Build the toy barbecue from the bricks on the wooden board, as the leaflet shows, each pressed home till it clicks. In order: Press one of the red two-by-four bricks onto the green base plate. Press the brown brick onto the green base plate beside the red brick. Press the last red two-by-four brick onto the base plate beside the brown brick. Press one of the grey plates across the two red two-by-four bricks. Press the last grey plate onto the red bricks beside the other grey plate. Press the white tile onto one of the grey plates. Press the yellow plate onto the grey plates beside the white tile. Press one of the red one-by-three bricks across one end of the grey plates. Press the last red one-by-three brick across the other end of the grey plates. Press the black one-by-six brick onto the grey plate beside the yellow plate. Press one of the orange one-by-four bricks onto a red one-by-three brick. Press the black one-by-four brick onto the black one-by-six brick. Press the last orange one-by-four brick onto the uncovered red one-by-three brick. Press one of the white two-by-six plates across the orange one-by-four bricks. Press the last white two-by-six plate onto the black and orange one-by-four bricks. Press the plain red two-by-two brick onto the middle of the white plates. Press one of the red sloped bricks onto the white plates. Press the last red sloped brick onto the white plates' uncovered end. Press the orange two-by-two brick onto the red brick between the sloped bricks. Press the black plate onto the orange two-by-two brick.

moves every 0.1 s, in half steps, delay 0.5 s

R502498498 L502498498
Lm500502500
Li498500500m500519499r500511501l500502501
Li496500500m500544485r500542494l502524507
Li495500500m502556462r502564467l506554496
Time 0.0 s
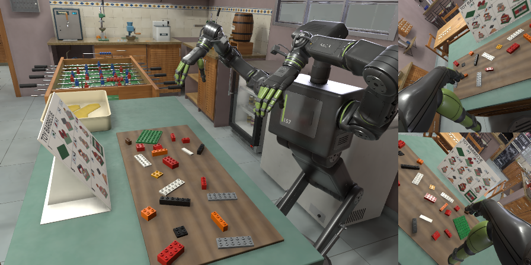C525 R496575534501600500418501442096t515488623i521606624m504606625r487607622l472604602e540561612 L559575461500600500581500558096t515512623i521394624m504394625r487393622l472396602e610531405

Lm502542456r503552448l507562468
Li498500500m502519468r502524454l504539454
Lr501504475l502512462
Lm500502493
Lm500500495r500500498
Rm500498500 Lr500500498l500500498
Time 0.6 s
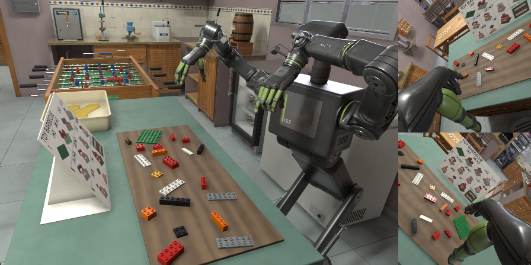C525 R496575534501600500418501442096t515488623i521606624m504606625r487607622l472604602e540561612 L559575461500600500581500558076t515512623i517395624m505447601r488449604l476436606e610531405

Ri498500500m500481499r500489501l500498501
Ri496500500m500456485r500458494l502476507
Ri495500500m502444462r502436467l506446496
Rm502457456r503448447l507438468
Ri498500500m502481468r502475456l504461454
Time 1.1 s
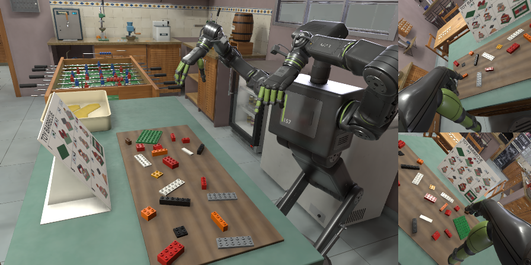C525 R496575534501600500418501442096t515488623i521606624m504606625r487607622l472604602e540561612 L559575461500600500581500558072t515512623i516395624m506457575r490460567l479461561e610531405

Rl502488462
Rm500499494
Rm500500495r500501495l501500494
Rl500500498 B500501495
B500503483
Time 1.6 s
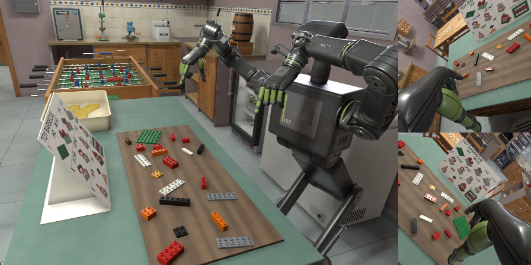C525 R496575534501600500418501442074t515488623i516605624m505548592r489543592l477551599e540561612 L559575461500600500581500558072t515512623i516395624m506456574r490460566l478461560e610531405

B501505468
B501508453
B501510441
B501511434
B502511432
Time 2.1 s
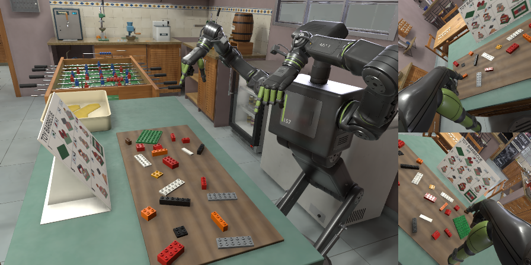C525 R496575535501600500418501443072t515488623i516605624m506544575r490540568l479539560e541561612 L559575462500600500582500558072t515512623i516395624m506456574r490460566l478461560e609531404

B502511434
B501510439
B501508450
B501506462
B500504478
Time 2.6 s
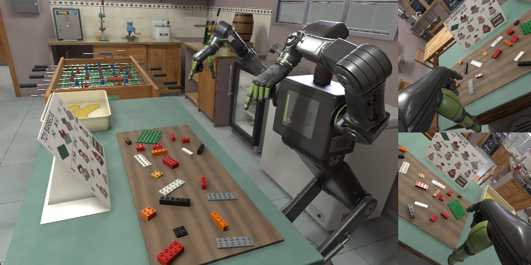C525 R507575555501600499408500461072t515488623i516605624m506544574r490540567l478539560e564561621 L553575470500600500592500539072t515512623i516395624m506456574r490460566l478461560e593531404

hold
hold
hold
hold
hold
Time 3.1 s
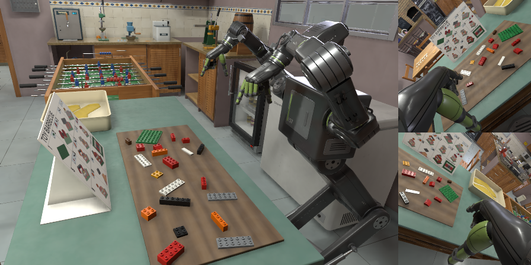C525 R520575571501600499402500479072t515488623i516605624m506544574r490540567l478539560e591561625 L549575479500600500598500521072t515512623i516395624m506456574r490460566l478461560e573531407

hold
hold
R498500500498500500500
R496504500496500500500
R494508501496500500500e498514504
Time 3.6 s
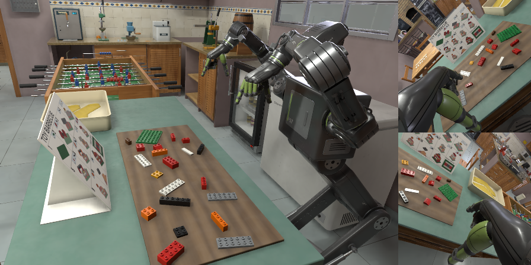C525 R521575572501600499402501480072t515488623i516605624m506544574r490540567l478539560e593561625 L549575480500600500598500520072t515512623i516395624m506456574r490460566l478461560e572531407

R494512499494500499500e500514504
R492516499490500499500e496524504
R488520497490498499500e492528505
R483522494490498499500e488530505
R481524490488496499500e484538506
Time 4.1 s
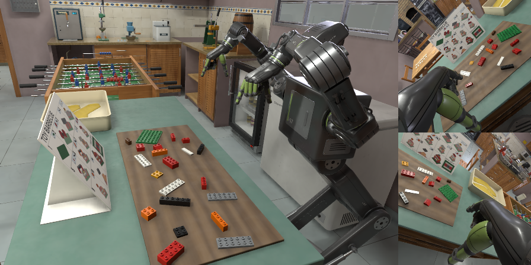C525 R520576572501600497402500480072t515488623i516605624m506544574r490540567l478539560e592563626 L549575480500600500598500520072t515512623i516395624m506456574r490460566l478461560e572531407

R480526484488494499500e480540504
R477528476488494499500e476536502
R475528468488492499500e472534499
R474528462488490499500e468530497
R475530454490488499500e463530494
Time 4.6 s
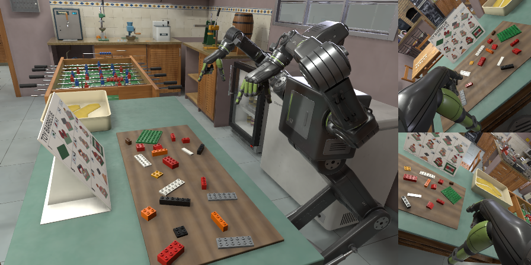C525 R517582571502599488402499479072t515488623i516605624m506544574r490540567l478539560e591569627 L549575480500600500598500520072t515512623i516395624m506456574r490460566l478461560e572531407

R475524448492486501500e459522490 Le498498502
R476524442494484501500e455516489
R475520432496482502500e450510483 Le498500502
R479522430500482502500e452500481 Le498502502
R483518433502482504500e454494481 Le498502504
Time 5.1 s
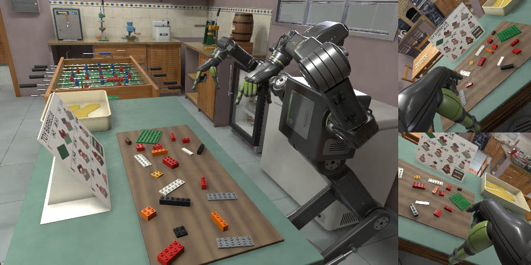C525 R510590563505597476404498471072t515488623i516605624m506544574r490540567l478539560e583579627 L549575480500600500598500520072t515512623i516395624m506456574r490460566l478461560e573532407

R487514437504482504500e456490480 Le500500502
R490512439507484505500e460484478
R490512443509486505500e461476476
R493512448511486505500e465470477
R495510456513486507500e470474479
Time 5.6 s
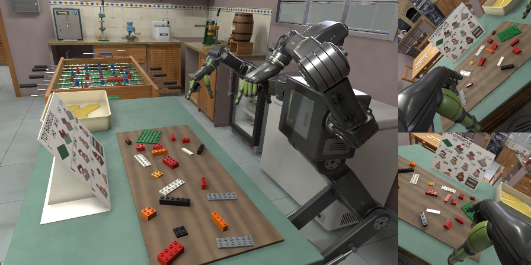C525 R504597547508596474410496456072t515488623i516605624m506544574r490540567l478539560e569583622 L549575480500600500598500520072t515512623i516395624m506456574r490460566l478461560e572532407

R496506462511488507500e474470479
R497506468513490505500e478466480
R495506474513492507500e482468482
R496506480511494507500e488472485
R499502486511496505500e491474487
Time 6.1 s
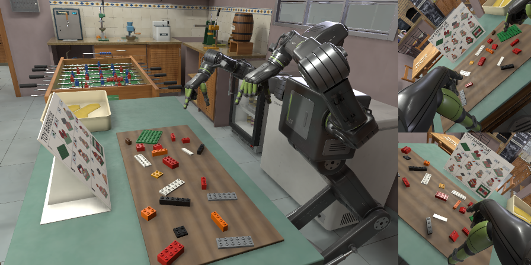C525 R501601533507598482417496444072t515488623i516605624m506544574r490540567l478539560e558577616 L549575480500600500598500520072t515512623i516395624m506456574r490460566l478461560e572532407

R499500490508496503500e493478489
R499500494506498503500e497480492
R499500494504498504500
hold
R502498498502500502500
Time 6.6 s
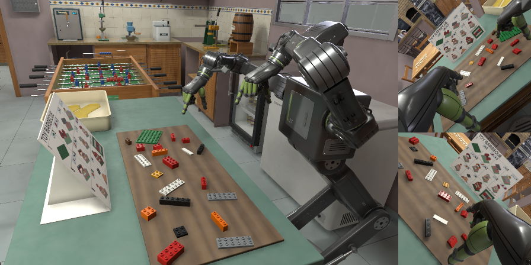C525 R499603525502600495423499436072t515488623i516605624m506544574r490540567l478539560e552569610 L549575480500600500598500520072t515512623i516395624m506456574r490460566l478461560e572532407

hold
hold
hold
hold
R506496497
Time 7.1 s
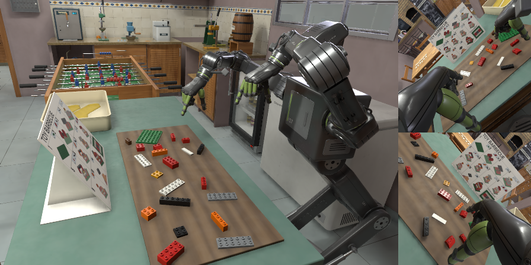C525 R498604524500600500425500434072t515488623i516605624m506544574r490540567l478539560e551565608 L549575480500600500598500520072t515512623i516395624m506456574r490460566l478461560e572531407

hold
R504496498
R504496498
hold
Rt500503501i500497501 Lt500497501i500503501
R501506488t500512501i499489501 L497502486500502500500t500488501i499511501
R502518476 L487508471500506500500
R500532460t500512500i500487497 L475516452500512500500t500488500i500513497
R497542448t500509496i500487489 L467522437500514500500t500491496i500512489
R498554442t500511490i501485483e464500464 L458528422502518500500t500489490i501515483
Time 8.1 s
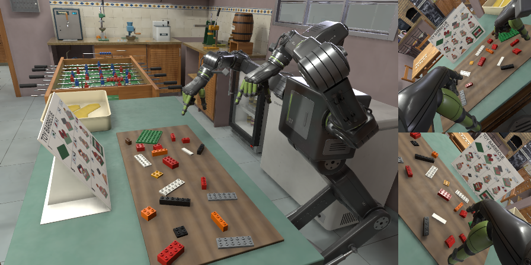C525 R499604524500600500425500434072t515488623i516605624m506544574r490540567l478539560e551565608 L549575480500600500598500520072t515512623i516395624m506456574r490460566l478461560e572531407

R498562440t501512483i501489486 L451534411502522502500t501488483i501511486
R499554448t500509486i501490493 L448536405500524502500t500491486i501510493e547578415
R500544460t501511491i502490498 L446536405500522500500t500489491i501510498
R501530474t501511497i501495500 L446538409500522500500t501489497
R501518486t501510499i500495500 L446542409500522502500t502490499i501505500
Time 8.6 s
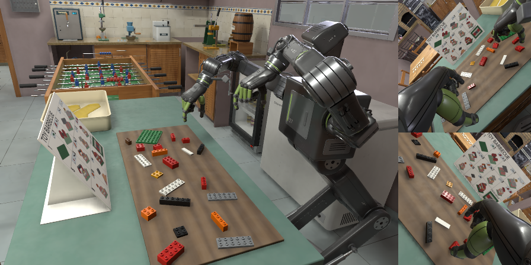C525 R498611516500600500425500434047t515503624i515587622m506544574r490540567l478539560e545565603 L543579470500600500599500513047t515497624i515413622m506456574r490460566l478461560e573539396

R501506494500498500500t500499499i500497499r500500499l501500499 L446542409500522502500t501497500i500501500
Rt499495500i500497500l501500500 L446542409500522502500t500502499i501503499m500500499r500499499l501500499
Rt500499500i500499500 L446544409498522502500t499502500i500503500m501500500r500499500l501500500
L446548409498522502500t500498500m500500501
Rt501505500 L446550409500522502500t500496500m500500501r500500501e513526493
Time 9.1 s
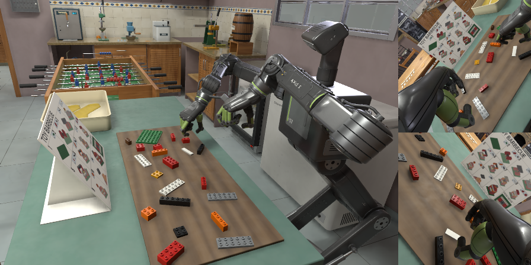C525 R498625504500600500425500434021t517521607i517570608m506544574r490540567l478539560e537567594 L528590444501600501600499491021t516479607i517430608m506456574r490460566l478461560e586561375

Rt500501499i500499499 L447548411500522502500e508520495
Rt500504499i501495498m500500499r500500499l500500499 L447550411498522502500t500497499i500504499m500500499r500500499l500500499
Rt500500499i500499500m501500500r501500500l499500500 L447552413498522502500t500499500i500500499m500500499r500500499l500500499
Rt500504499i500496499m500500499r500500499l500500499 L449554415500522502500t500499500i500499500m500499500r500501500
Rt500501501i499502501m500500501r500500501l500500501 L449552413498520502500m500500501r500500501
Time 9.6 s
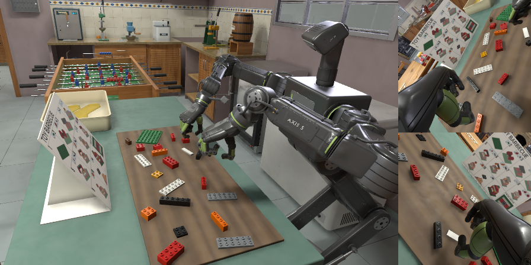C525 R498626503500600500425500434018t517523607i517567608m506543574r490540566l479539560e536567593 L513603418501600500596499471016t517476607i517434608m507456574r490459566l479461560e596575367

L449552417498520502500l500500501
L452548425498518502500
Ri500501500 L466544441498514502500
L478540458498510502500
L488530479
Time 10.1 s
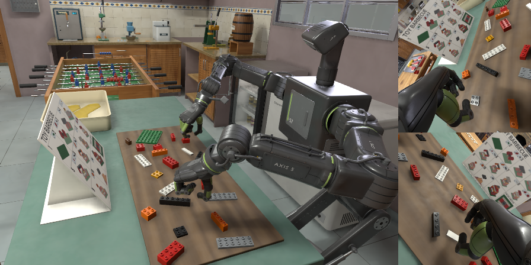C525 R498626503500600500425500434013t517526605i518565607m507543574r490540566l478539559e536567593 L499618392501600501587500451011t517472606i518435607m506456574r490460565l479461559e592581368

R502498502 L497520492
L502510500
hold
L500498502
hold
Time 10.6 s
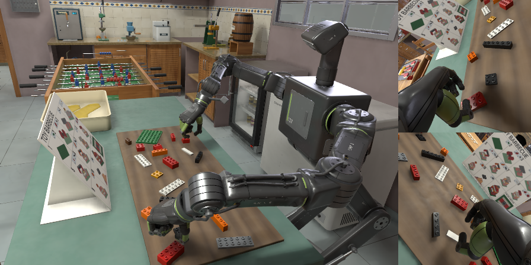C525 R498626503500600500425501434013t517527607i517567608m506543574r490540567l478539560e536567593 L488633374500600501579500439011t517472606i518434608m506457575r490460566l479461560e577587377

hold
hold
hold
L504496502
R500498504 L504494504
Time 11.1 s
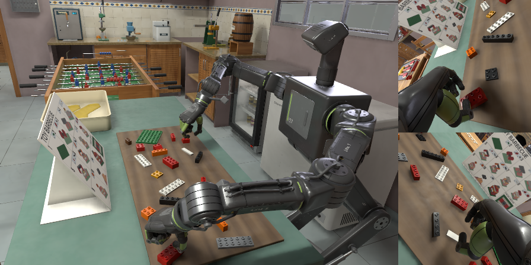C525 R498626503500600500425500434013t517527607i517567608m506543574r490540567l478539560e536567593 L487636373500600500579500438011t517472606i518434608m506457575r490460566l479461560e576589378

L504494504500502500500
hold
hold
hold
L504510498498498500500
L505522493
